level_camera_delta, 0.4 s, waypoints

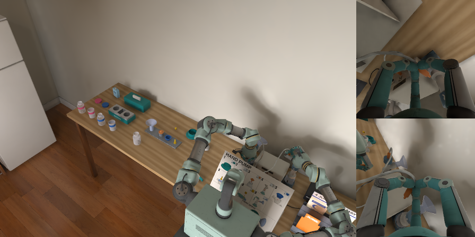R 660 1182 1052, -20 30 93, 98 6 19, 0, tips 0 -11 133, 6 4 133, -4 4 134. L 443 1332 1096, 5 100 5, -62 -1 79, 0, tips 0 12 132, 2 -1 132, -7 -5 131. Base. Camera 1468, 1 67 75, 100 -1 0

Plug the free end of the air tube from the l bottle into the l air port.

R510519505500500500503t500513491i483490485m517489484 L500567479500500500513t500482486i477513476m521513479 B500500500
